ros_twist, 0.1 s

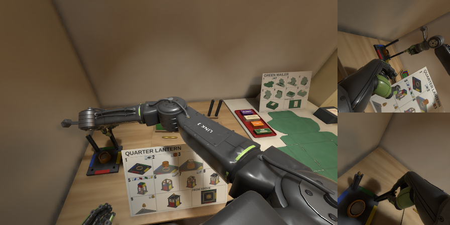R 605 42 172, 1 0 -100, 93 -37 1, 2, tips 16 34 123, 16 57 125, 6 45 63, -10 43 56, -22 42 51. L 273 101 151, 42 -90 8, -88 -39 26, 26, tips 15 -27 124, 21 -67 125, 4 -67 126, -12 -68 122, -27 -70 109. Base. Camera 97 -36 681, 67 -34 -66, -45 -89 0

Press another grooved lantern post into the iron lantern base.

right_twist: {linear: {x: 0.000, y: 0.000, z: 0.000}, angular: {x: 0.00, y: 0.00, z: 0.00}}
right_gripper: {position: 0.000}
right_thumb: {thumb_x: 0.000, thumb_y: 0.000, thumb_z: 0.000}
right_index: {index_x: 0.000, index_y: 0.000, index_z: 0.000}
right_middle: {middle_x: 0.000, middle_y: 0.000, middle_z: 0.000}
right_ring: {ring_x: 0.000, ring_y: 0.000, ring_z: 0.000}
right_little: {little_x: 0.000, little_y: 0.000, little_z: 0.000}
left_twist: {linear: {x: 0.000, y: 0.000, z: 0.000}, angular: {x: 0.00, y: 0.00, z: 0.00}}
left_gripper: {position: 0.025}
left_thumb: {thumb_x: 0.000, thumb_y: 0.000, thumb_z: 0.000}
left_index: {index_x: 0.000, index_y: 0.000, index_z: 0.000}
left_middle: {middle_x: 0.000, middle_y: 0.000, middle_z: 0.000}
left_ring: {ring_x: 0.000, ring_y: 0.000, ring_z: 0.000}
left_little: {little_x: 0.000, little_y: 0.000, little_z: 0.000}
cmd_vel: {linear: {x: 0.000, y: 0.000}, angular: {z: 0.00}}
